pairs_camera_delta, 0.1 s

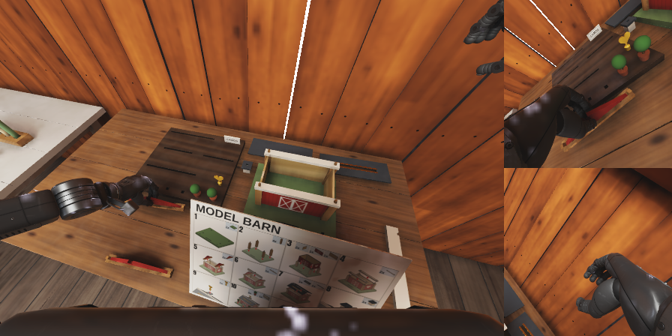R 371 -188 310, -9 13 99, -15 -98 11, 40, tips 15 20 124, 21 74 125, 4 74 125, -12 75 122, -27 77 109. L -327 105 624, 0 60 80, -27 77 -58, 2, tips 17 -40 124, 22 -58 124, 4 -56 121, -10 -40 66, -22 -39 59. Base. Head 0 52. Camera 1425, 0 -60 -80

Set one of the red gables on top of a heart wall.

R: position x=+0 y=+0 z=+0 rotation rx=-0.1 ry=+0.0 rz=+0.0 grip=+1 thumb thumb_x=+0 thumb_y=+0 thumb_z=+0 index index_x=+0 index_y=-1 index_z=+0 middle middle_x=+0 middle_y=+0 middle_z=+0 ring ring_x=+0 ring_y=+0 ring_z=+0 little little_x=+0 little_y=+0 little_z=+0 | L: position x=+19 y=-24 z=-25 rotation rx=-0.4 ry=+3.2 rz=+4.2 grip=-2 thumb thumb_x=+1 thumb_y=-17 thumb_z=-7 index index_x=-1 index_y=+8 index_z=-3 middle middle_x=+0 middle_y=+7 middle_z=-3 ring ring_x=+0 ring_y=+0 ring_z=+0 little little_x=+1 little_y=+0 little_z=-1
